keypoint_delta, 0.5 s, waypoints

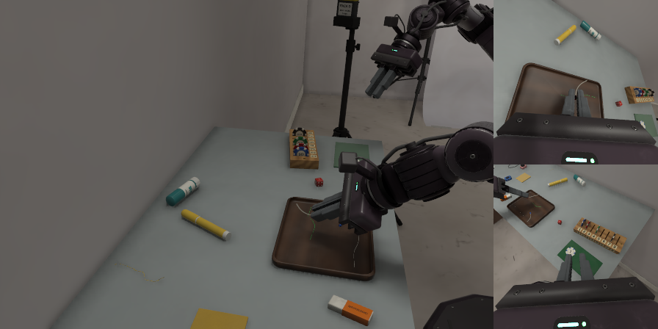R 319 293 1001, -57 74 -35, -53 0 85, 14. L 132 403 621, -58 65 50, 23 -45 86, 5. Camera 462, 0 44 90, 100 0 0

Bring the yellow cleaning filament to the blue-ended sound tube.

R500500500 L465491462550465558573491570
